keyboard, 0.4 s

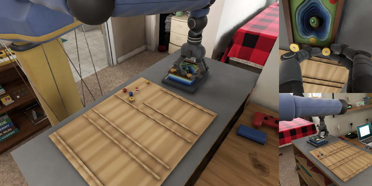R 226 501 740, 1 100 0, 85 0 -53, 24, tips 0 -24 159, 15 23 160, -15 22 160. Camera 1438, -2 63 78, 100 4 0

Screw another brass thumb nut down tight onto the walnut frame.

> s1 q25 x1
